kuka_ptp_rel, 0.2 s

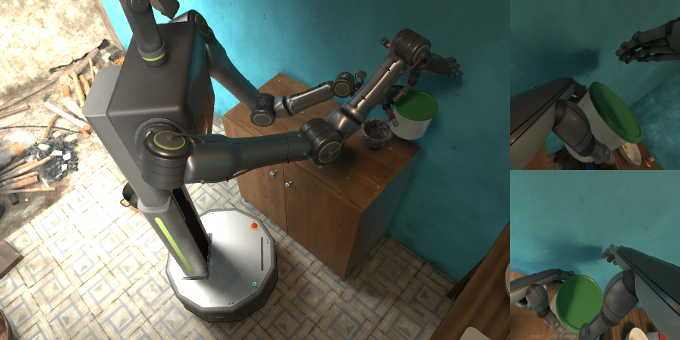R joints 70 -10 66 8 -90 1, 799 105 1217, 4 2 -100, 87 50 5, 114, tips 18 -42 127, 25 152 127, 5 153 128, -15 153 124, -37 148 100. L joints 26 4 95 25 -44 64, 796 108 1103, 48 -84 -25, -86 -50 1, 112, tips 17 10 147, 25 -120 149, 5 -118 149, -15 -116 145, -33 -115 126. Torso joints 864. Camera 362 -768 2018, -8 60 -80, 99 0 -10

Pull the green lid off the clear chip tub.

R: PTP_REL {A1 -0.05, A2 0.05, A3 0.10, A4 0.16, A5 -0.01, A6 0.02}
L: GRIP(96.9)
